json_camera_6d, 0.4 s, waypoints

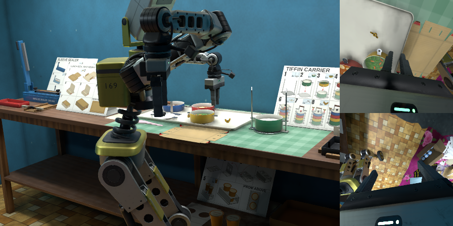R -22 -17 1068, 5 97 24, -8 24 -97, 110. L 216 -50 2056, 5 97 23, -57 22 -79, 20. Base. Camera 1349, -5 -97 -23
{"right": {"position": [-0.022, -0.017, 1.068], "rotation": [0.995, -0.030, -0.092, -0.082, 0.239, -0.968], "gripper": 0.110}, "left": {"position": [0.216, -0.050, 2.056], "rotation": [0.819, 0.093, -0.566, -0.572, 0.218, -0.791], "gripper": 0.020}, "base": [0.000, 0.000, 0.000]}

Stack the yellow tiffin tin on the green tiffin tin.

{"right": {"position": [-0.022, -0.018, 1.068], "rotation": [0.995, -0.030, -0.092, -0.082, 0.238, -0.968], "gripper": 0.110}, "left": {"position": [0.126, -0.025, 2.132], "rotation": [0.804, 0.100, -0.586, -0.593, 0.210, -0.778], "gripper": 0.020}, "base": [0.000, 0.000, 0.000]}
